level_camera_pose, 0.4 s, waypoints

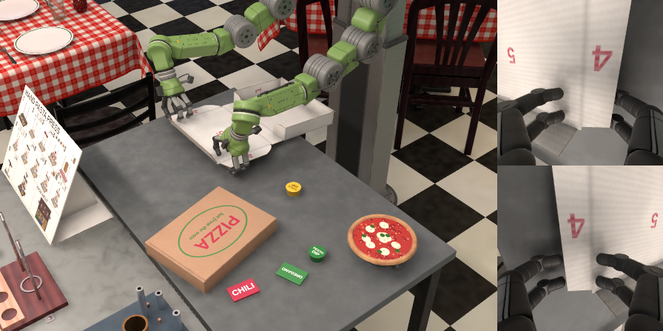R -275 1216 1746, 22 90 -37, 54 -43 -72, 43, tips 18 -30 131, 18 29 130, -18 30 131, -18 -30 130. L -103 1212 1509, -27 92 29, 52 39 -76, 44, tips 18 30 131, 18 -30 130, -18 -30 131, -18 30 130. Base. Camera 1241, -2 63 77, 100 3 0
R431804686522590463554457428043t500500500i500500500m500500500r500500500 L474803627473592529552539424044t500500500i500500500m500500500r500500500 B500500500

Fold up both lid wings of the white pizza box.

R433804684522591464554458427043i500499500r500501500 L474803627473592529552539424043r500499500 B499500500
